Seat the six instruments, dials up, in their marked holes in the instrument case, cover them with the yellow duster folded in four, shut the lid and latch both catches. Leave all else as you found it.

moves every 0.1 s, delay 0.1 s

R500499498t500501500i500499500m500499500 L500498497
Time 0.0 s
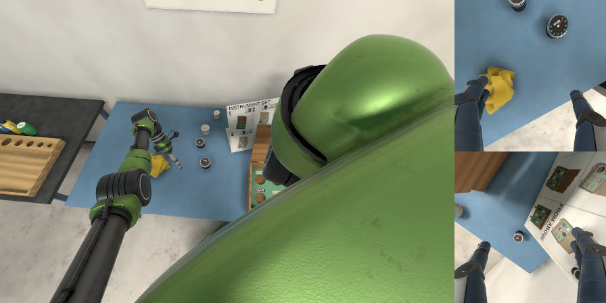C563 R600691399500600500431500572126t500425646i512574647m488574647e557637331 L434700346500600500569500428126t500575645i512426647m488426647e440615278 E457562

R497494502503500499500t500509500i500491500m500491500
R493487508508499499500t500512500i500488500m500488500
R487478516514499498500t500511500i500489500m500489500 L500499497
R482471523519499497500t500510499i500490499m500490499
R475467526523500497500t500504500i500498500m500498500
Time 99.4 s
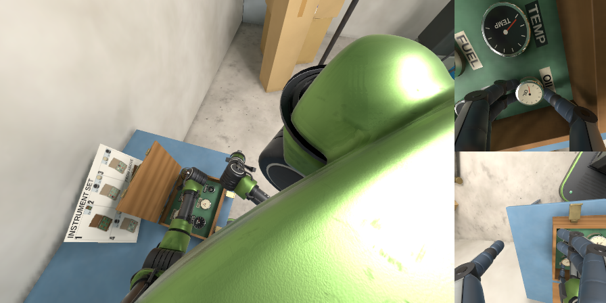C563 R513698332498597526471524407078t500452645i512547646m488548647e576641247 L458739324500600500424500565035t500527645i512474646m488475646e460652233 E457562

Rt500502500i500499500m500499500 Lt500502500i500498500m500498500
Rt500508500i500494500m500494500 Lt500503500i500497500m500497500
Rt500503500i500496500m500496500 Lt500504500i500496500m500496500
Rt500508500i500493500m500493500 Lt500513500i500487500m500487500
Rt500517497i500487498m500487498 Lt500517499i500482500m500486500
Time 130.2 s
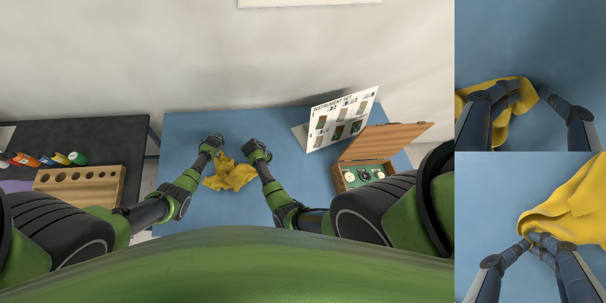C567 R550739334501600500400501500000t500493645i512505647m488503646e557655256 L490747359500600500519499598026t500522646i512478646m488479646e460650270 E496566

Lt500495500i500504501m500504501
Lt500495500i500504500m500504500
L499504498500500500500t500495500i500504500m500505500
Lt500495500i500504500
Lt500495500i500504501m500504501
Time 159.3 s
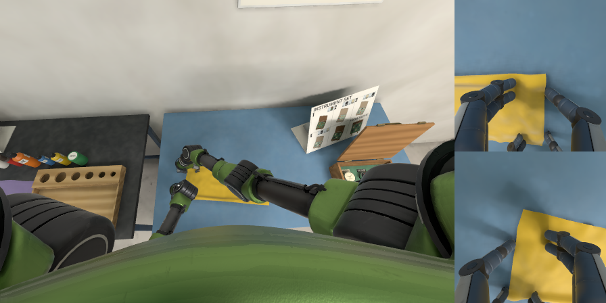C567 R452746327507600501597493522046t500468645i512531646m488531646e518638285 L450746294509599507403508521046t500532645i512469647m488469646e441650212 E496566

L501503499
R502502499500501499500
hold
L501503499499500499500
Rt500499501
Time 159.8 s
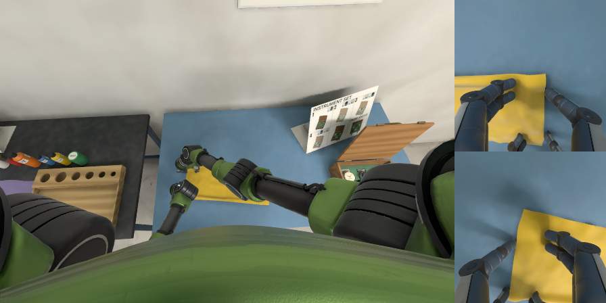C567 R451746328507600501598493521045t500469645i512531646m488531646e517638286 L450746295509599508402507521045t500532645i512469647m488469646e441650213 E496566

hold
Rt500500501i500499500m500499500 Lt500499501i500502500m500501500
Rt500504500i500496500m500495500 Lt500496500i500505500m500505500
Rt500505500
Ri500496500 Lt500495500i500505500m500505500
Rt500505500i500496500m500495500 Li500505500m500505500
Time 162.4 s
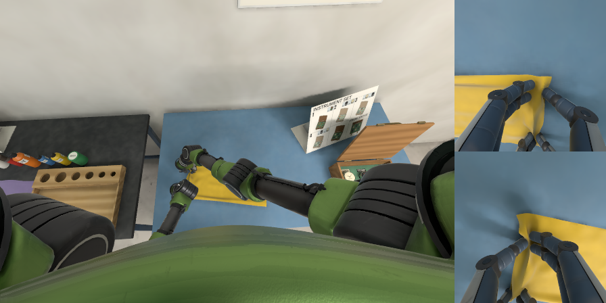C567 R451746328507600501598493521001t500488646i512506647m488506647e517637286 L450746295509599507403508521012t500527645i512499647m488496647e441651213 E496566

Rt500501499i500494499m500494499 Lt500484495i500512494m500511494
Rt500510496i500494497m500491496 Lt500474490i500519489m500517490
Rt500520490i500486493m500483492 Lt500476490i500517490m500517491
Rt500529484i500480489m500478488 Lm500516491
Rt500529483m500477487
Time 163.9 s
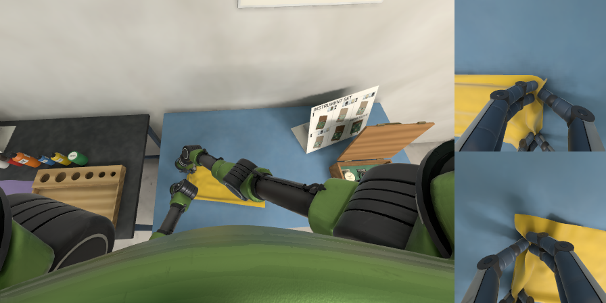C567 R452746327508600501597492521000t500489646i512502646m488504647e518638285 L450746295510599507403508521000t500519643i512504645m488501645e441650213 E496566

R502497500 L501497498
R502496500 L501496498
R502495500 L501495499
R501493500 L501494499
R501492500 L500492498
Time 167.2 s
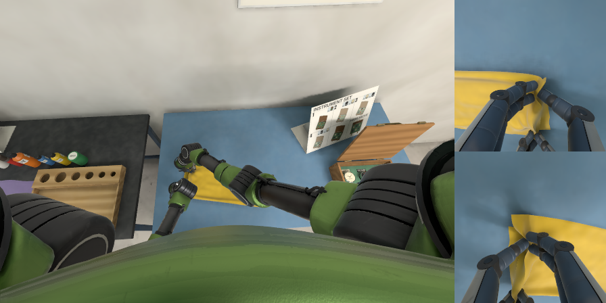C567 R452741327508600501597492521000t500489646i512502646m488504647e522642281 L450741295510599507403508521000t500519643i512504645m488501645e441650211 E496566

R500505500t500477500i500525501m500529500
R499503500t500473501i500526501m500530500
Rt500483501i500520501m500519501
R499499499t500494500i500511500m500507500 L501498499501500500500
R498498499i500505500 L501497499502500500500
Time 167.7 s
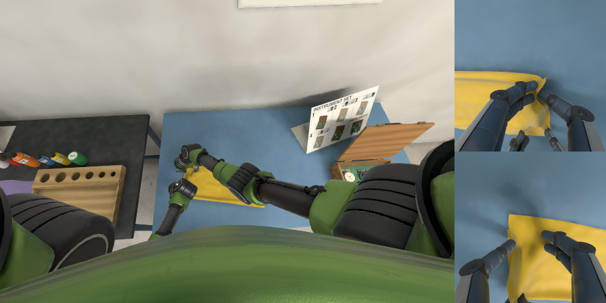C567 R452743327508600501598492521049t500465645i512530647m488533646e520640283 L450741294510599507403508521000t500519643i512504645m488502645e441650211 E496566

R496496498 L501493499504500499500
R494495497 L501491499506499499500
R492494496 L501488499508499498500
R491494495 L500487498509499498500
R492496494 L500487498509499498500
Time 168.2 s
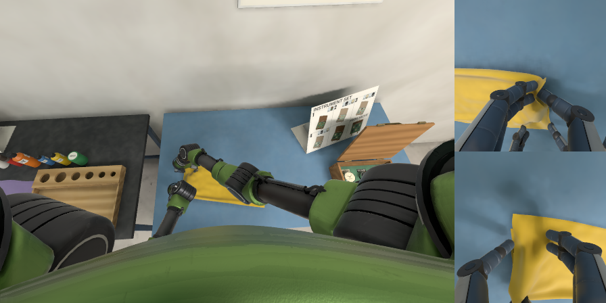C567 R449742326508600501598492521051t500465645i512533647m488533647e519640283 L450739294511599512403508521000t500519643i512503645m488502645e439648207 E496566

R493497494 L500487498509499499500
R495498495 L501488499508499499500
R496497496 L501489499507500499500
R498498497 L501492499505500499500t500483493m500514492
L501495498504500499500
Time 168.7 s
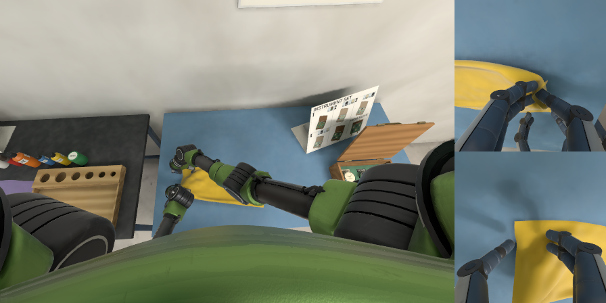C567 R446741325508600501597492521051t500465645i512533647m488533647e517639282 L450734295513596524402508521000t500516642i512504645m488504643e437645201 E496566

hold
L501498499501500500500
hold
hold
hold
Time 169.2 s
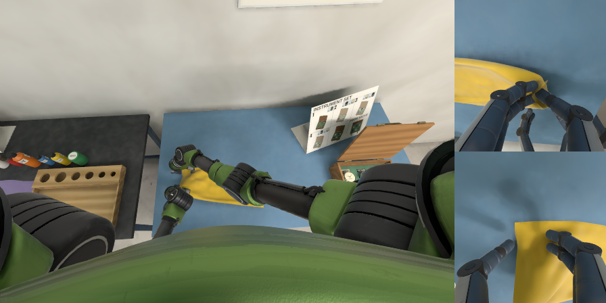C567 R446741324508600501597492521051t500465645i512533647m488533647e517639282 L450732294514595527403508521000t500516642i512504645m488504644e436644200 E496566

hold
R499499494500499498500 L501498499503500499500
R498499489500499495500 L501496499507499499500
R496499484500500493500 L501494498510499498500
R495500480500500491500 L501493497512499497500
R495503477500500492500 L501493498511499497500
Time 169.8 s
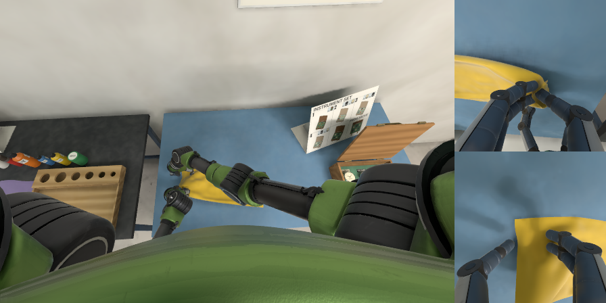C567 R445741320514599501597486521051t500465645i512533647m488533647e514637281 L450731294515592536402508521000t500516642i512504645m488504644e434642196 E496566

R496506476500500493500 L501494498509500498500
R500509479
R502509484500500498500
R506509490
R509506494
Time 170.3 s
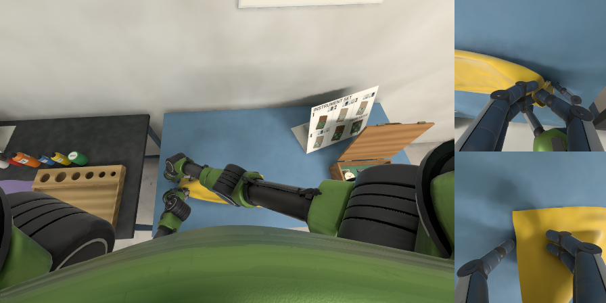C567 R445744313521598501596479521051t500465645i512533647m488533647e510635280 L450729295517589543403508521000t500516642i512504645m488504644e432640194 E496566

R513504497
R516502499
R519501501
R518501504
R514501508
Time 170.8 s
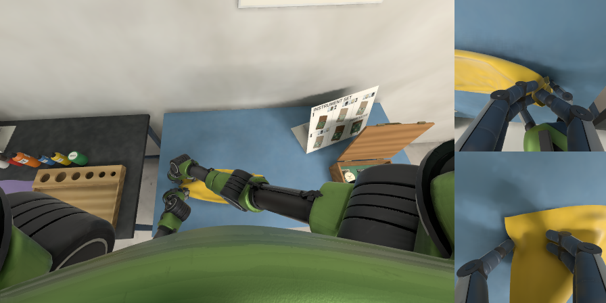C567 R449745313520598501596480521050t500466645i512533647m488533647e516640277 L450730295517589543403508521000t500516642i512504645m488504644e432641194 E496566

R509501512
R504501513
R501501512500500499500
R500501509t500500501
hold
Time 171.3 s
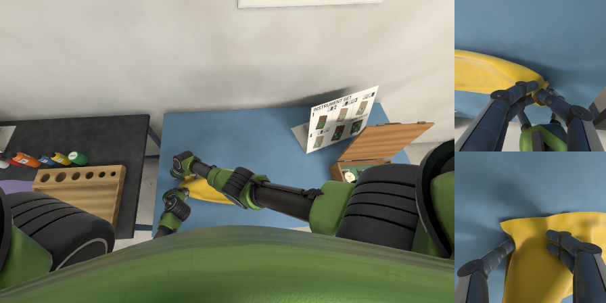C567 R451745317520598501596480522049t500467645i512533647m488533647e516640279 L450730295517589543403508521000t500516642i512504645m488504644e432640194 E496566

hold
Rt500498501
hold
hold
Rt500497500
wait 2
Rt500497501 L500500500
hold
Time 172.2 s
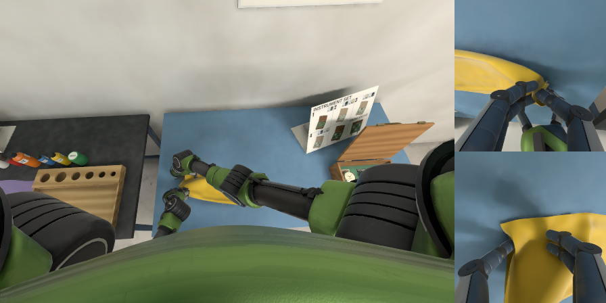C567 R451745318520598501596480522049t500467645i512533647m488533647e515638281 L450729295517589543403508521000t500516642i512504645m488504644e432640194 E496566

Rt500496501
hold
hold
R501499499500500500500t500504500i500495500m500495500 L501501500
R501497498500500501500t500505500 L501503500
R501497496500500503500m500495500 L501506500
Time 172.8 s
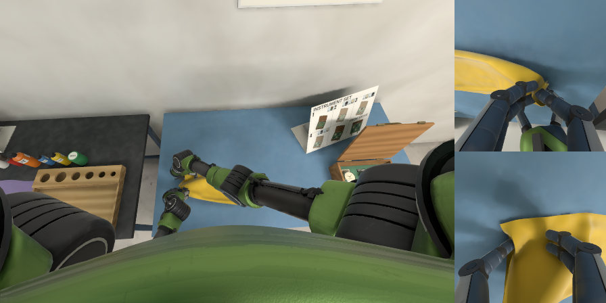C567 R451745318520598501596480522044t500469646i512530647m488530647e516639280 L450730295517589543403508521000t500516642i512504645m488504644e433641194 E496566

R500498495501500505500t500505500i500495500m500495500 L501508499
R500500495502500506500t500505500i500495500m500495500 L501510499
R500501496502500507500t500505499i500497499m500496499 L501510499
R500503497501500506500t500514495i500489497m500489497 L501509499
R500505498500501505500t500504499i500497499m500497499 L501508499
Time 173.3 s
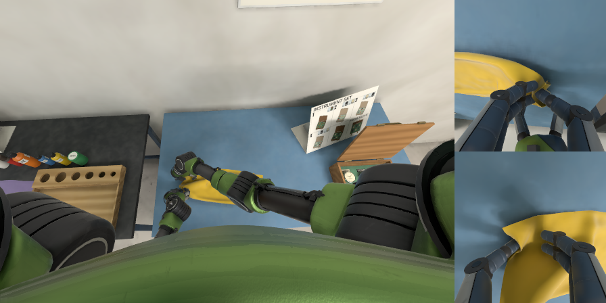C567 R450745316513599502597487522029t500477644i512524646m488523646e521643276 L450734295517589543403508521000t500516642i512504645m488504644e433642196 E496566

R500505499500501504500t500508498i500493499m500493499
R501505499t500493503i500504502m500504502 L501503500
Rt500494502
R501502499t500493502
Rt500493502 L501500499
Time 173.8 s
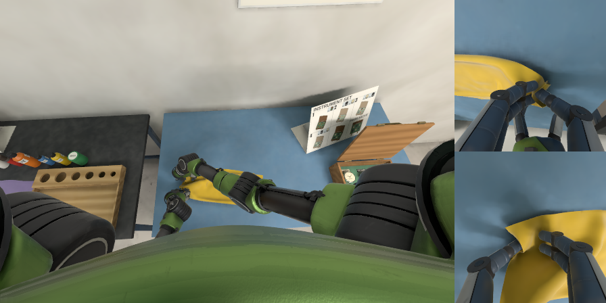C567 R450746317509600502597491521026t500480644i512523647m488523647e522643277 L450736295517589543403508521000t500516642i512504645m488504644e433642196 E496566

Rt500493502m500501500
Rt500492502
Rt500492502
Rt500492503
Rt500492503
Rt500492503
Rt500492502
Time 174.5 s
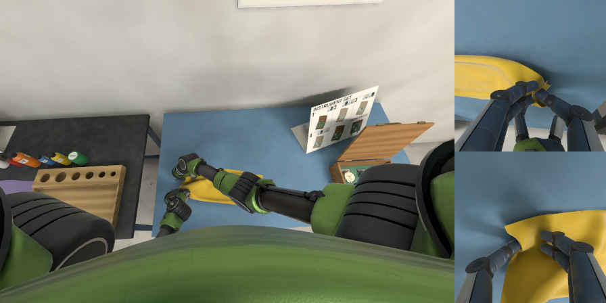C567 R449746317508600502597492521030t500476646i512524647m488523647e522643277 L450736295517589543403508521000t500516642i512504645m488504644e433642196 E496566

Rt500503501i500495500m500495500
R502504498500499498500t500505500
R502504498500499497500t500505500i500495500m500495500
R502504498501500495500t500505500i500495500m500494500
R503503498501500495500t500504500i500495500m500495500
R503503499501500495500t500504501i500495500m500495500
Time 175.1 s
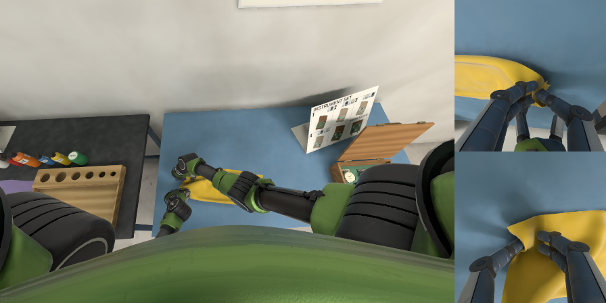C567 R449746317510599502597490521019t500482645i512518647m488518647e521643277 L450736295517589543403508521000t500516642i512504645m488504644e433642196 E496566

R503503499501500495500t500503501i500495500m500494500
R502502499501500494500t500503501i500495500m500494500
R502502498501500494500t500503501i500494500m500494500
R502502498501500494500t500503501i500494500m500494500
Rt500503501i500494500m500494500
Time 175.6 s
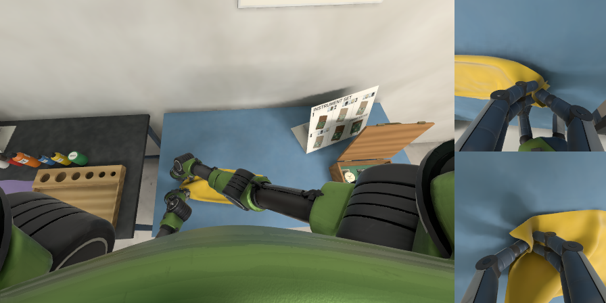C567 R449746317517598504596482521003t500491645i512511647m488510647e516640279 L450736295517589543403508521000t500516642i512504645m488504644e433642196 E496566

Rt500503501i500493499m500493499
Rt500499501i500492499m500492499
R504502499i500491498m500496498
Rt500501500i500495498m500495498
Rt500511495i500489494m500488494
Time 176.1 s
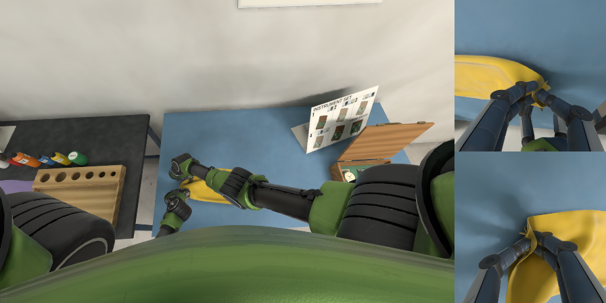C567 R449746317520598504596480521000t500491646i512508649m488508648e515639279 L450736295517589543403508521000t500516642i512504645m488504644e433642196 E496566

Rt500521490i500482491m500481491
Rt500527484i500477487m500476487
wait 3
R502499499
R502497499 L500499500499499501500
R502495501500500501500 L500499500497499501500
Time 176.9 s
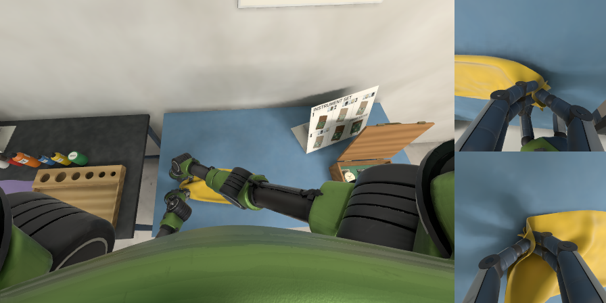C567 R449746317520598504596480521000t500492645i512507647m488508648e515639279 L450736295517589543403508521000t500516642i512504645m488504644e433642196 E496566

R502491503500500502500 L501498500495500501500
R502486506499500504500t500525485 L500497500492500502500
R502483508499500506500 L500496500488500503500
R502481510499500507500 L500496500486500504500
R502480511499500507500 L500496501485499503500
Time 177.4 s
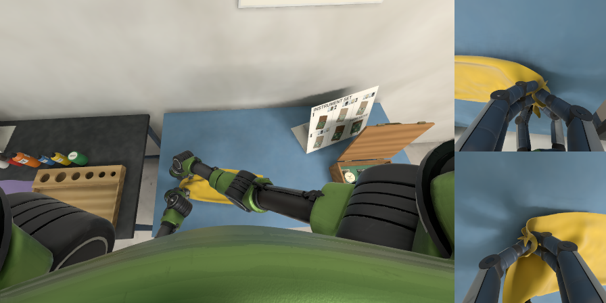C567 R450741319515599503597484521000t500493644i512507647m488506647e522643277 L450735295514593533402508520000t500516642i512504645m488504644e436644199 E496566

R501481510499500506500 L499497500486499503500
R501484508498500505500 L499497501488500503500
R501488506499500504500 L499498500492500502500
R501493503 L500498500495500502500
R501496501
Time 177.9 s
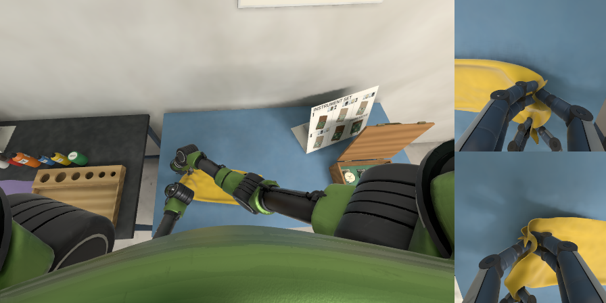C567 R450735322508600501597492521000t500493644i512507647m488506647e526645276 L449734295511598517402507518000t500516642i512504645m488504644e439647204 E496566

hold
hold
hold
hold
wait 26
R503489502498500505500 L503489501498502501500
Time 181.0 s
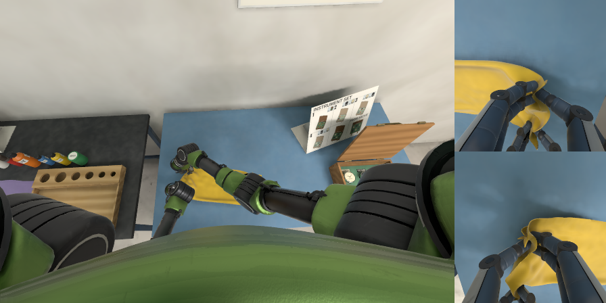C567 R450734323507600502597493521000t500493644i512507647m488506647e526645276 L449734295510598516402507518000t500516642i512504645m488504644e439647205 E496566

R506476505495501509500 L505476504496504503500
R510461509492501515500 L507461509493506505500
R512450512490501518500 L509450512491508507500
R513440515491501517500 L511441515492510508500
R513434516493502514500 L512435515494511509500
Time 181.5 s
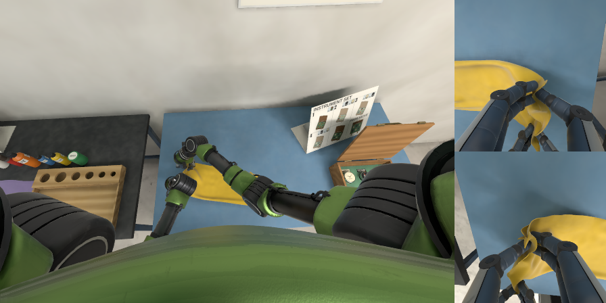C567 R452719326488599492597513519000t500493644i512506647m488506647e535649274 L451719298504600507404502526000t500516642i512504645m488504644e438649210 E496566

R513431516497502507500 L512432515499512508500
R513430515501502500500 L512431514504512508500
R513430514504502496500 L511431514509510508500
R512430514505502495500 L511431513513509509500
R512430515506502496500 L512432514516506510500
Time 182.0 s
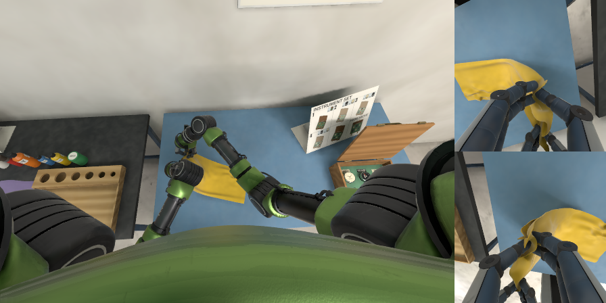C567 R457691333485599493597516517000t500493644i512506647m488506647e538649274 L455690305493599513409488540000t500516642i512504645m488504644e435650215 E496566

R513430517507502498500 L513432515519505510500
R516432520506503499500 L515434519519503509500
R519434523505503500500 L517435522519503508500
R522437528504503500500 L520438527517502507500
R524440532503503501500 L523441531515502506500
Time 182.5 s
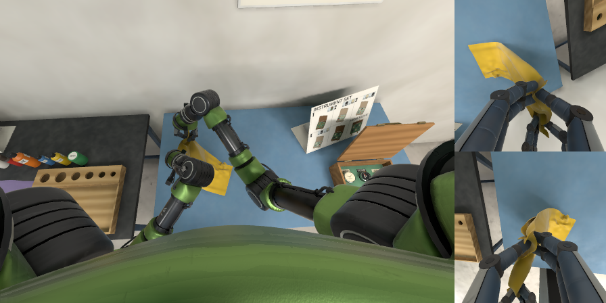C567 R464663342486599502598514514000t500493644i512506647m488506647e536647281 L461663314482591538414467540000t500516642i512504645m488504644e435653225 E496566

R527442535502503502500 L524443534514501504500
R528444536502503503500 L525444535514500502500
R529444537503503506500 L525444535515499501500
R529444536504503508500 L525445535515498500500
R529444536505503509500 L524445535514497500500
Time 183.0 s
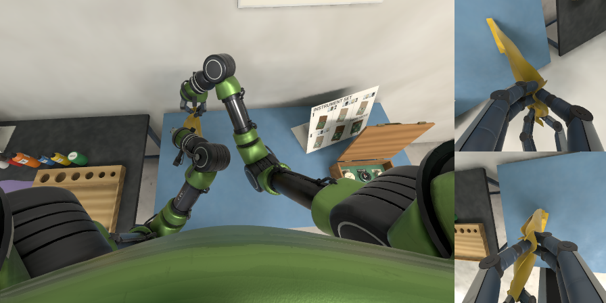C567 R474640357480598506598519511000t500493644i512506647m488506647e535640294 L470640329479581555416457532000t500516642i512504645m488504644e450655242 E496566

R528444535506502510500 L524444536511498500500
R528444536506503510500 L524444536508499500500
R528446535506503510500 L524445535505501499500
R524453531506503509500 L520452531
R519462524505502507500 L516462524501502500500
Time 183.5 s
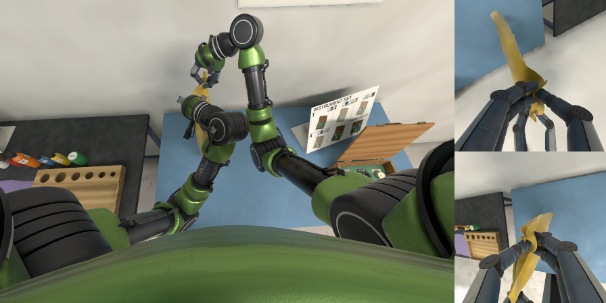C567 R484620371468594514595531509000t500493644i512506647m488506647e538634305 L479620343479575563415454526000t500516642i512504645m488504644e466652259 E496566

R512476514 L510475514
R506487506 L505487506501501500500
R501494501501500501500
hold
L499499498
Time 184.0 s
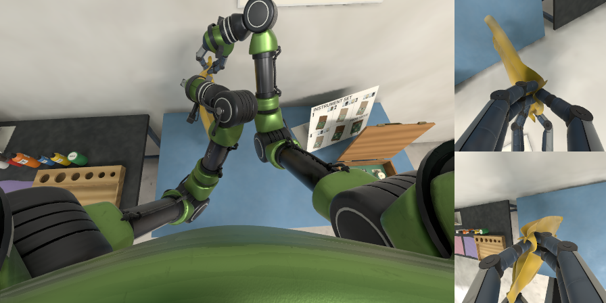C567 R488611376463591518593536509000t500493644i512506647m488506647e541630311 L482612348480574564415454527000t500516642i512504645m488504644e474647269 E496566

hold
R500500499
hold
hold
hold
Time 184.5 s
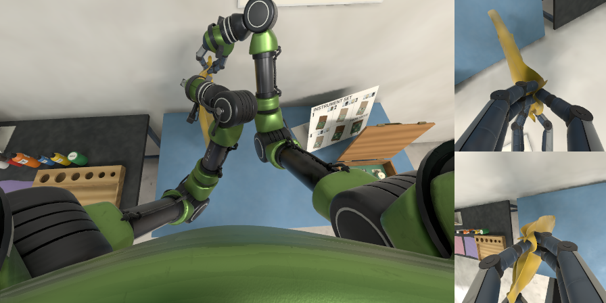C567 R488612377463591518593536509000t500493644i512506647m488506647e541630311 L482612348480574564415454527000t500516642i512504645m488504644e474647269 E496566

R498499497 L499499497
L499499497
L499499497
R499500498
hold
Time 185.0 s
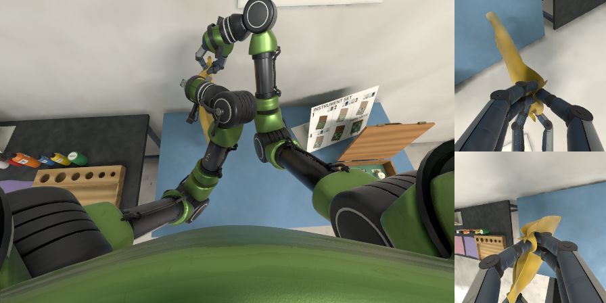C567 R487612376463591518593536509000t500493644i512506647m488506647e541630311 L482612348480574564415454527000t500516642i512504645m488504644e474647269 E496566

hold
hold
hold
hold
hold
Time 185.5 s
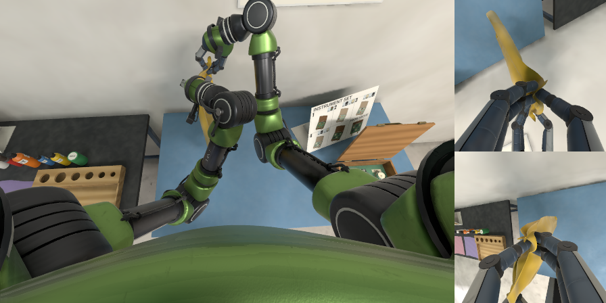C567 R487612376463591518593536509000t500493644i512506647m488506647e541630311 L482612348480574564415454527000t500516642i512504645m488504644e474647269 E496566

R500499499
hold
hold
hold
hold
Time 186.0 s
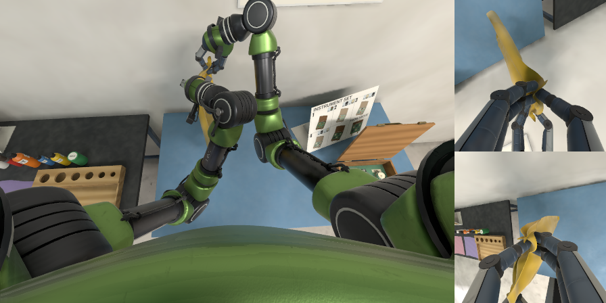C567 R487612376463591518593536509000t500493644i512506647m488506647e541630311 L482612348480574564415454527000t500516642i512504645m488504644e474647269 E496566

hold
hold
hold
hold
hold
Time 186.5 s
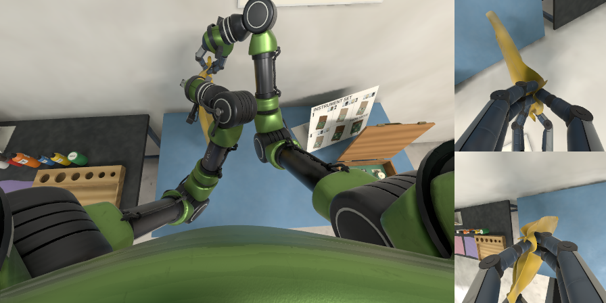C567 R487612376463591518593536509000t500493644i512506647m488506647e541630311 L482612348480574564415454527000t500516642i512504645m488504644e474647269 E496566

hold
hold
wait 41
B499497501
B497493501
B494487502
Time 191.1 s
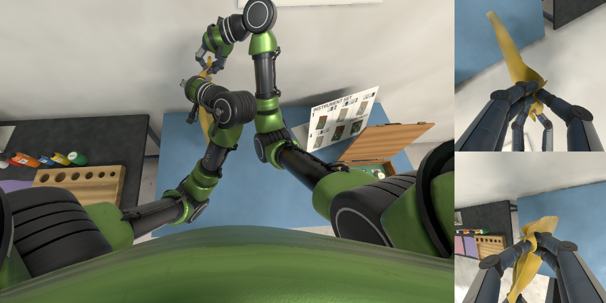C567 R488612376463591518593535509000t500493644i512506647m488506647e542630310 L482612347480574564415454527000t500516642i512504645m488504644e475647268 E496566

B492482503
B490478504
B487473505
B485468506
B484464507
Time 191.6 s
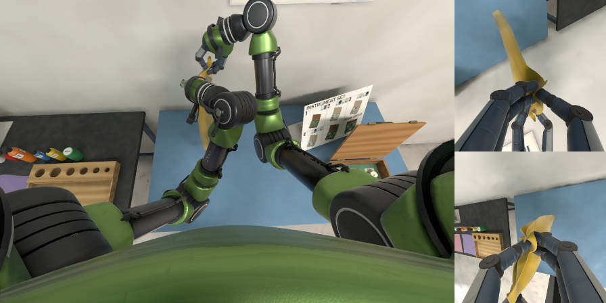C567 R488612376463591518593536509000t500493644i512506647m488506647e541630310 L482612347480574564415454527000t500516642i512504645m488504644e475647268 E496566

B482460507
B480456508
B478453508
B477449509
B475445510
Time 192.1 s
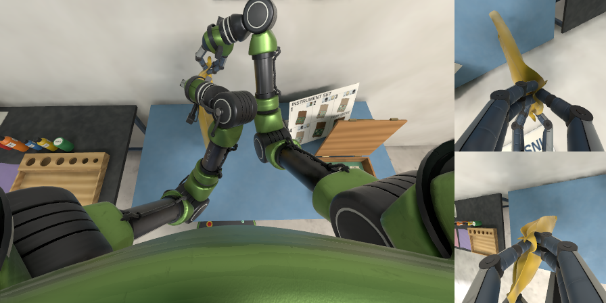C567 R488612376463591518593536509000t500493644i512506647m488506647e541630311 L482612347480574564415454527000t500516642i512504645m488504644e475647268 E496566

B474442511
B473440511
B472438511
B471436511
B471435511
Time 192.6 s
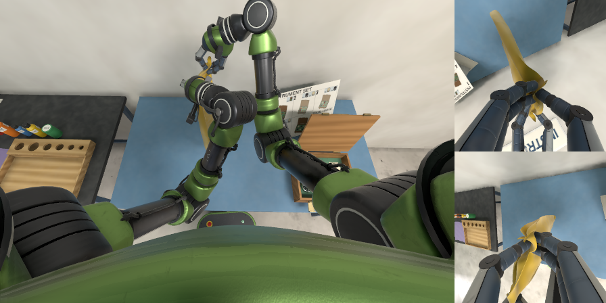C567 R487612376463591518593536509000t500493644i512506647m488506647e538630312 L482612348480574564415454527000t500516642i512504645m488504644e471647270 E496566

B471434512
B470433512
B469432512
B469431512
B470432513
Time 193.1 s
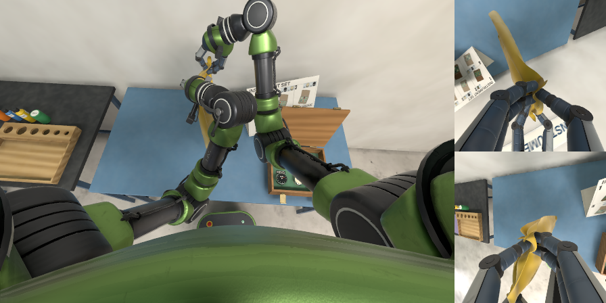C567 R487612376463591518593536509000t500493644i512506647m488506647e541630311 L482612348480574564415454527000t500516642i512504645m488504644e474647269 E496566

B470433512
B470434512
B471435512
B472437511
B473439511
